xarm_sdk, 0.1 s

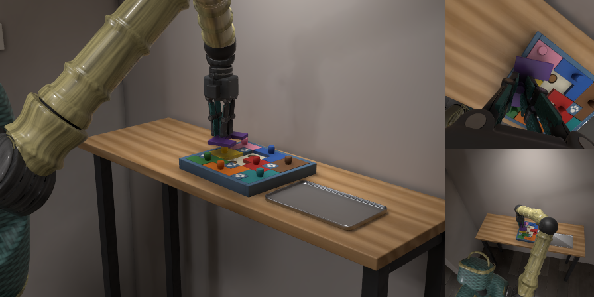R 761 -134 92, 1 0 -100, 15 -99 0, 15. Base. Camera -530 -1276 597, 71 63 -31, 66 -75 -1
arm.set_servo_cartesian([761.2, -134.4, 92.4, 179.9, -0.3, 8.6])
arm.set_gripper_position(115)
base.move(0.0, 0.0, 0.0)

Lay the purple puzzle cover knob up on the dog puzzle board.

arm.set_servo_cartesian([760.6, -183.8, 92.8, 179.8, -0.5, -6.0])
arm.set_gripper_position(80)
